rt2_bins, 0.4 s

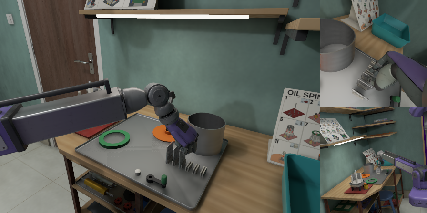R 706 -482 88, 24 19 -95, 16 -98 -15, 11, tips 14 34 122, 21 60 122, 4 60 123, -9 31 78, -18 32 70. Base. Camera 193 -738 484, 75 53 -39, 59 -81 3

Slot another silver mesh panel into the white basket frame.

0 130 128 120 128 128 128 223 128 128 128 128 128 128 128 128 128 128 128 128 128 128 128 128 128 128
